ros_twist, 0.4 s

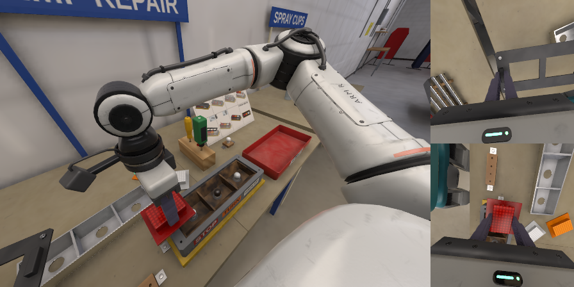R 358 -54 135, -1 -1 -100, 99 15 -1, 55. L 401 509 165, 0 0 -100, -4 -100 0, 11. Base. Camera 142 -49 474, 65 -45 -61, -57 -82 0

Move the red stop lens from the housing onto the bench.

right_twist: {linear: {x: 0.019, y: 0.216, z: -0.053}, angular: {x: 0.00, y: 0.00, z: 0.00}}
right_gripper: {position: 0.049}
left_twist: {linear: {x: 0.001, y: 0.001, z: 0.000}, angular: {x: -0.01, y: 0.00, z: 0.00}}
left_gripper: {position: 0.000}
cmd_vel: {linear: {x: 0.000, y: 0.000}, angular: {z: 0.000}}
